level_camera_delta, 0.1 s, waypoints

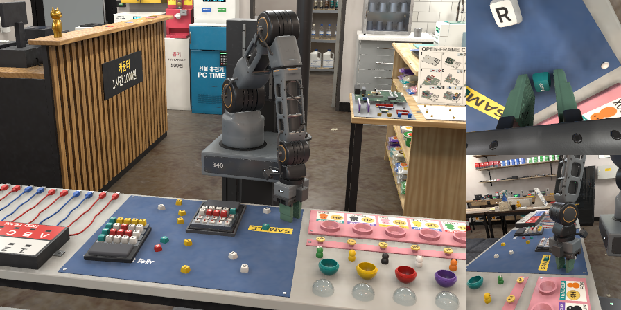R 167 639 1391, 0 100 0, 68 0 73, 26. Base. Camera 651, 0 31 95, 100 0 0

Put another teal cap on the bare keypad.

R500503500500500500488 B500500500
